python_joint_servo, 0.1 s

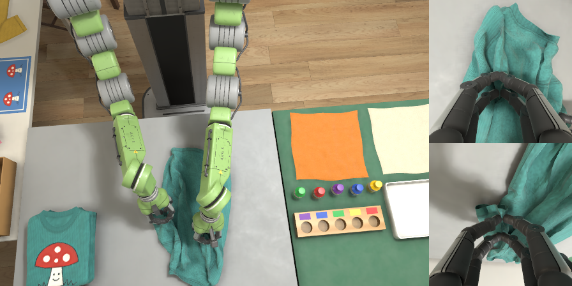R joints -13 3 33 71 150 105 53, 594 -63 40, 33 13 -93, -31 95 2, 0, tips 18 -4 148, 18 11 148, -18 5 147, -18 -4 147. L joints -10 15 42 38 30 -87 128, 673 68 34, 34 -15 -93, 2 -99 16, 0, tips 18 2 147, 18 -7 148, -18 -9 148, -18 7 148. Torso joints 705. Base. Camera 739 90 1179, -32 3 -95, 10 100 0
right.servo_j([-0.232, 0.060, 0.570, 1.247, 2.619, 1.830, 0.919])
right.gripper.move(0.000)
right.move_thumb(0.018, -0.004, 0.148)
right.move_index(0.018, 0.011, 0.148)
right.move_middle(-0.018, 0.005, 0.147)
right.move_ring(-0.018, -0.004, 0.147)
left.servo_j([-0.182, 0.265, 0.739, 0.655, 0.530, -1.526, 2.241])
left.gripper.move(0.000)
left.move_thumb(0.018, 0.002, 0.147)
left.move_index(0.018, -0.007, 0.148)
left.move_middle(-0.018, -0.009, 0.148)
left.move_ring(-0.018, 0.007, 0.148)
torso.move(0.705)
base.move(0.000, 0.000, 0.000)

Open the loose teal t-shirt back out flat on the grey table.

right.servo_j([-0.228, 0.053, 0.603, 1.265, 2.590, 1.881, 0.899])
right.move_thumb(0.018, 0.030, 0.124)
right.move_index(0.018, -0.036, 0.113)
right.move_middle(-0.018, -0.037, 0.113)
right.move_ring(-0.018, 0.039, 0.111)
left.servo_j([-0.176, 0.254, 0.788, 0.664, 0.555, -1.585, 2.262])
left.move_thumb(0.018, -0.030, 0.123)
left.move_index(0.018, 0.039, 0.111)
left.move_middle(-0.018, 0.036, 0.113)
left.move_ring(-0.018, -0.040, 0.111)
